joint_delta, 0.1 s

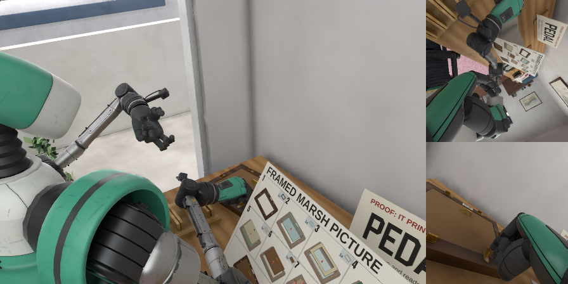R joints 31 20 -49 98 -33 -87 78, 571 -155 41, 43 -28 -86, 72 -47 51, 0, tips 21 44 80, 17 48 125, 6 43 74, -10 40 66, -22 39 60. L joints 54 22 -29 91 120 -96 125, 413 -17 345, -45 -81 38, 21 32 93, 51, tips 15 -14 124, 24 -79 125, 6 -80 125, -10 -41 66, -22 -39 60. Torso joints 285. Base. Camera -221 -544 714, 76 46 -46, 48 -87 -8

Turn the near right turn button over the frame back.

R519502508486511483503500t500500500i500501500m500500500r500500500l501500500 L500500500499500500499501t500500500i500499500m500500500r500500499l500500500 B500500500
